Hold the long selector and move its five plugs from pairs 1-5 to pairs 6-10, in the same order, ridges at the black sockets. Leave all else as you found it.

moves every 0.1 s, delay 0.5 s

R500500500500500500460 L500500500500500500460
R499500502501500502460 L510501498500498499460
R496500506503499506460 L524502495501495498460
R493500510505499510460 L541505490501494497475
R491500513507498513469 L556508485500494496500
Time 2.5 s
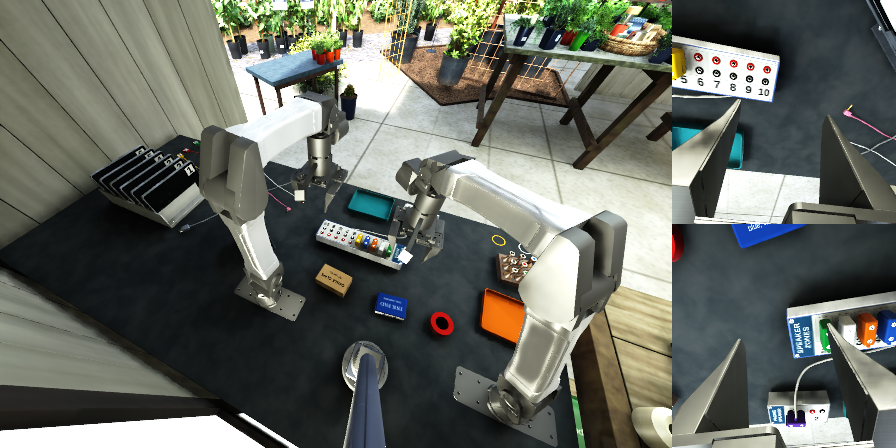C552 R547634325500600498408500540075 L486622360501600499409501542075

R491499516510498518500 L565512483
R492495518513498522500 L569513483
R492493520516498527500 L571513484
R493491521518498529500 L569514483501495496500
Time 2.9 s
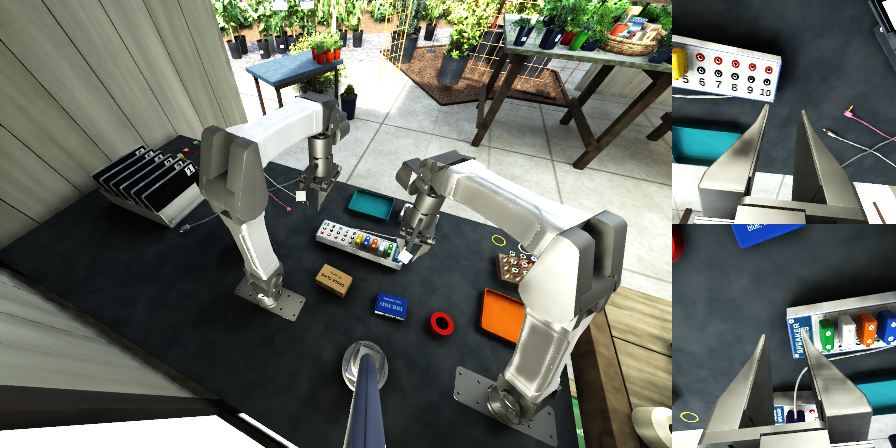C552 R546634326498600499408499540008 L489622358501600499409501541021

R493493522518498530500 L567515482
R492495521518497530500 L564517481500496496500
R492497521518497530500 L562517481
R492496520519497530500 L560517482
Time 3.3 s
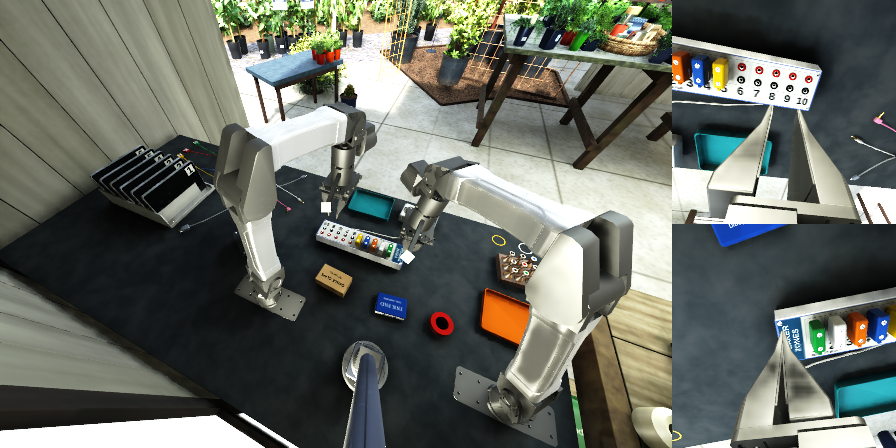C552 R546637328485599504409485540000 L505626352501600497409502542021

R493495519519497530500 L558518482500496496500
R494493519520497530500 L555518482499497496500
R494495518519498530500 L549519483
R495499516517499529500 L542518486499498497500
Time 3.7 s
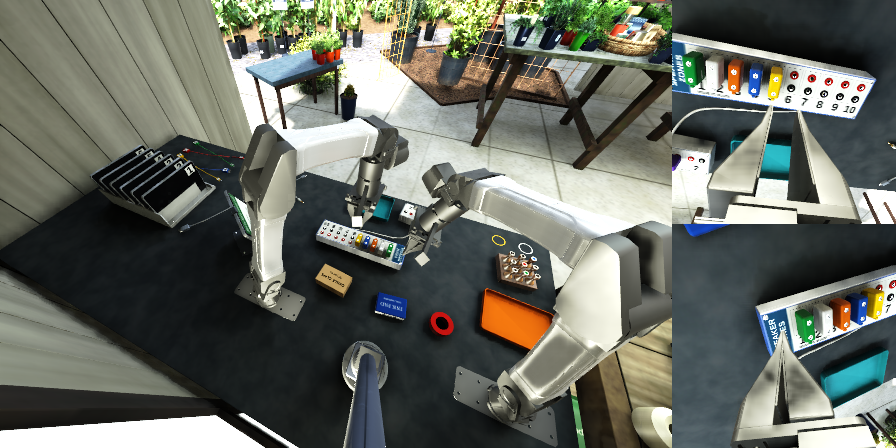C552 R546638332463592515416461538000 L521631345502600498409503542021

R496502513514500526500 L533515490
R498502509511500523500 L524511493499499498500
R499501505508501518500 L517507496
R499503501505501514500
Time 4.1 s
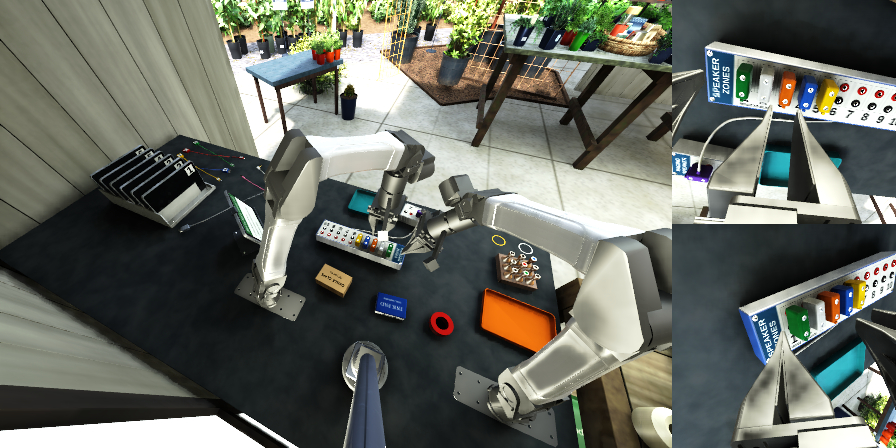C552 R546641335444579524428439534000 L534636340504600497409504542021

R500504498502501509500
R499503498
hold
hold
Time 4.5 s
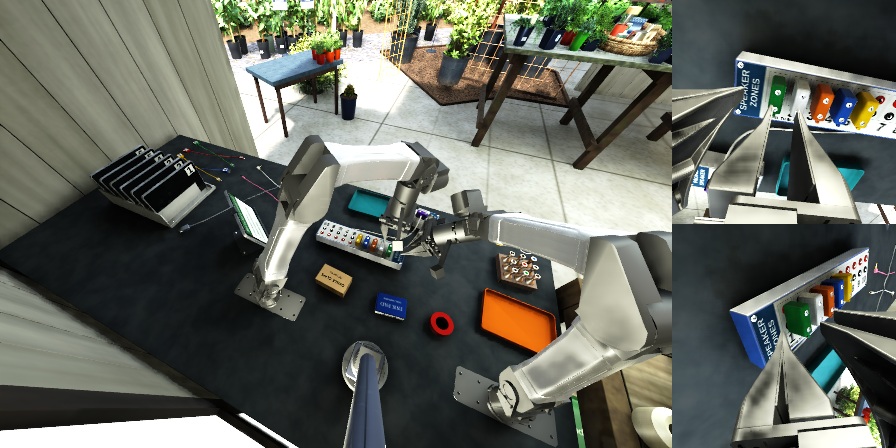C552 R547644336431565531441424529000 L540639337504600497409505542021

R499502500 L509503498
R497507501501500503500 L509508497500499499500
R494512502501500503500 L508513496
R494515501 L508517496
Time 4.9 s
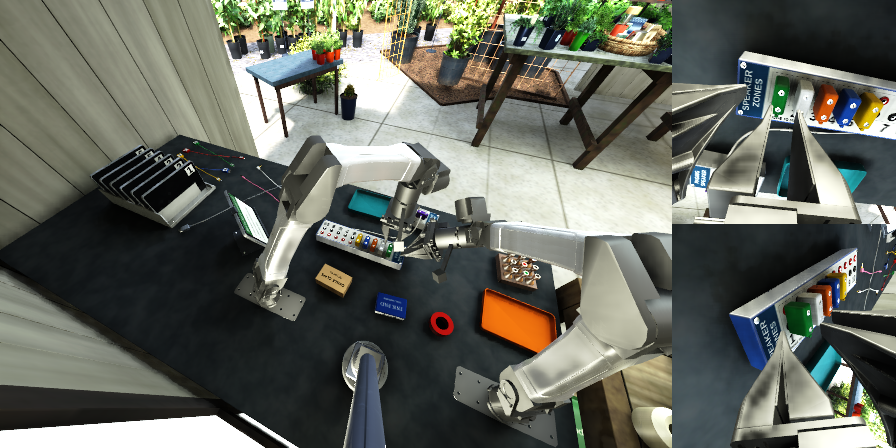C552 R547645336428561533446421527000 L540639337504600497409505542021

R495519498498499501500 L507521496
R501529492494501498500 L504526497
R505539486490502494500 L502529497
R510549479487503490500 L500529497499500502500
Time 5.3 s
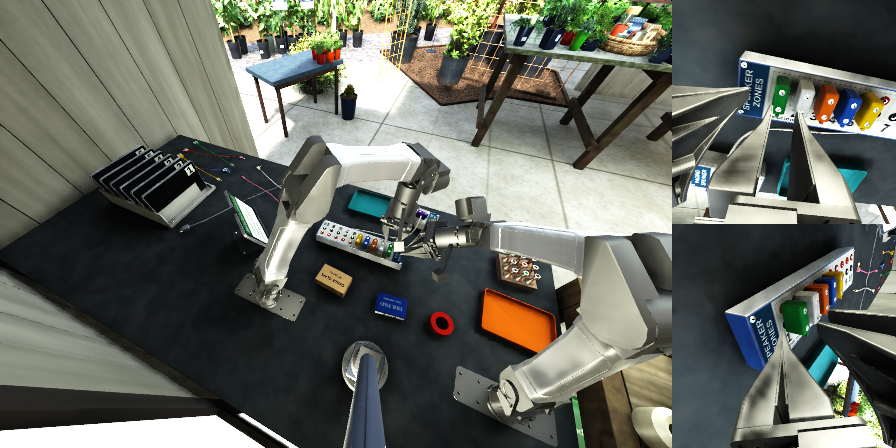C552 R546646337427559534446419525000 L541640337505600498409506542021

R515556475484504485500 L498526496499500503500
R521565468481504480500 L498520496
R526574461478505477500 L500515497
R527576459477505476500 L500512497
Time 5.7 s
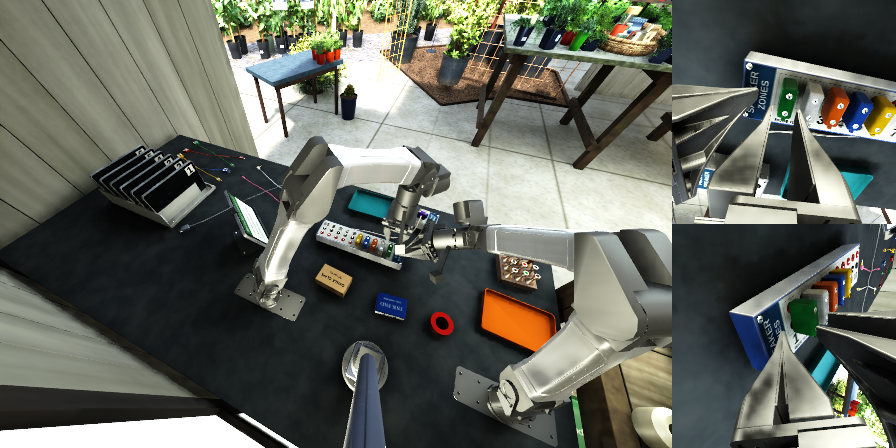C552 R546650336427560533446420528000 L542644337506600498409506541021

hold
hold
L499510497499500502479
hold
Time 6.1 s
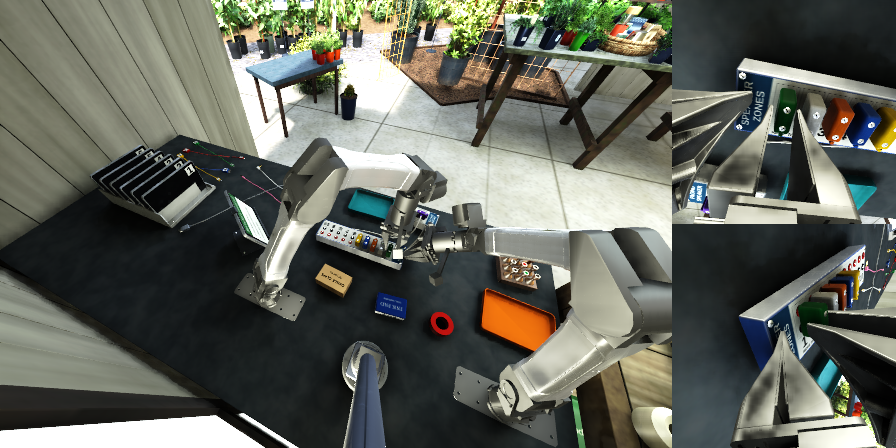C552 R546651336428561533446421528000 L541647337505600497409506541021

hold
hold
hold
hold
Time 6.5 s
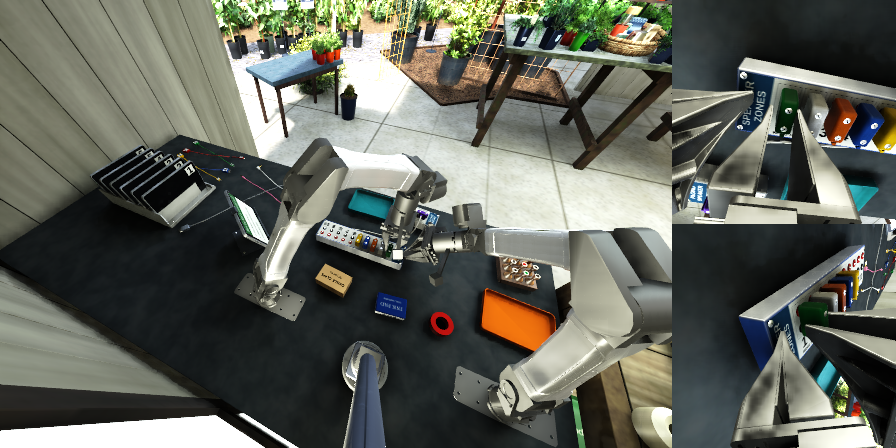C552 R546651335428561533446420528000 L542647337505600498409505542013

L502498495498500499500
L504486495498500496500
L506473494498500493500
L507461493498500490500
L508449491497500487500
L509440489497500485500
L509435488497500483500
L509432487497501482500
L509432487
hold
L509448487496501485500
hold
L497494494497500500500
